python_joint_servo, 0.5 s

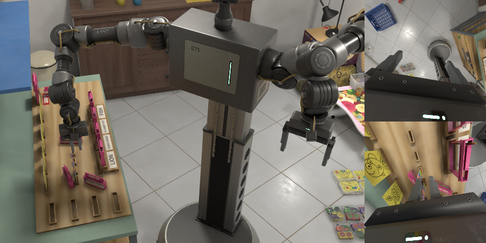R joints 69 71 -103 105 -60 -15 77, 370 -489 145, -1 0 -100, -70 71 0, 20. L joints -14 138 21 114 -67 42 138, 409 433 572, 0 0 -100, 0 -100 0, 110. Torso joints 924. Base. Camera 1414 578 1439, -69 -37 -62, -49 87 2
right.servo_j([1.213, 1.238, -1.803, 1.841, -1.050, -0.257, 1.342])
right.gripper.move(0.020)
left.servo_j([-0.237, 2.412, 0.369, 1.998, -1.176, 0.727, 2.417])
left.gripper.move(0.110)
torso.move(0.924)
base.move(0.000, 0.000, 0.000)

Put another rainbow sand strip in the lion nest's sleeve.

right.servo_j([1.245, 1.199, -1.832, 1.753, -1.034, -0.216, 1.307])
left.servo_j([-0.237, 2.413, 0.369, 1.996, -1.177, 0.730, 2.415])
